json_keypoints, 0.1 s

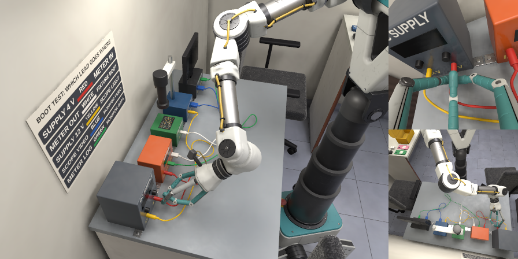R 634 113 838, 78 -2 -63, -57 -44 -69, 11, tips 0 -6 198, 6 7 197, 18 -10 179. Base. Camera 625 592 1635, -12 -69 -71, -99 16 0
{"arm": {"points": [540.6, 115.8, 912.9, 642.9, 120.3, 848.3, 625.2, 106.6, 826.9], "thumb": [0.0, -6.1, 197.7], "index": [5.6, 6.9, 196.7], "middle": [18.1, -10.0, 178.5]}, "base": [0.0, 0.0, 0.000]}

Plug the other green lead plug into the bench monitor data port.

{"arm": {"points": [546.4, 111.3, 912.4, 648.4, 115.0, 847.6, 632.5, 102.6, 828.1], "thumb": [0.0, 4.3, 194.3], "index": [-5.5, -4.5, 190.9], "middle": [18.4, -10.1, 178.3]}, "base": [0.0, -0.2, 0.000]}
